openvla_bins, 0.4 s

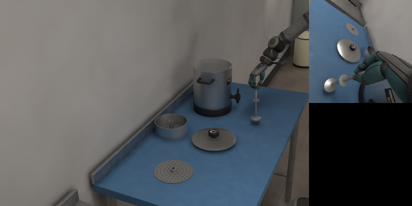R 488 -77 1920, 6 90 44, -94 20 -29, 2, tips 13 32 105, 17 46 105, 3 48 105. Base. Camera 1005, -6 -90 -44

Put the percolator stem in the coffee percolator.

112 63 143 128 137 132 0 128 128 128 128 128 128 128 128 128 128 128 128
